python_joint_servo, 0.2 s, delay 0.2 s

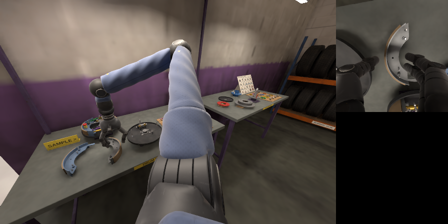R joints -14 118 7 124 -67 17 100, 536 -550 78, 0 0 -100, 84 55 0, 66, tips 0 -45 176, 15 43 178, -15 43 178. Torso joints 598. Base. Head -76 27. Camera 76 -97 576, 22 -86 -46, -97 -24 0
arm.servo_j([-0.249, 2.058, 0.117, 2.171, -1.169, 0.293, 1.742])
arm.gripper.move(0.066)
arm.move_thumb(0.000, -0.045, 0.176)
arm.move_index(0.015, 0.043, 0.178)
arm.move_middle(-0.015, 0.043, 0.178)
torso.move(0.598)
base.move(0.000, 0.000, 0.000)
head.move(-1.324, 0.468)

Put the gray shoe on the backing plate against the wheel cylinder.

arm.servo_j([-0.323, 2.035, 0.114, 2.169, -1.128, 0.226, 1.745])
arm.move_thumb(0.000, -0.044, 0.177)
arm.move_middle(-0.015, 0.044, 0.178)
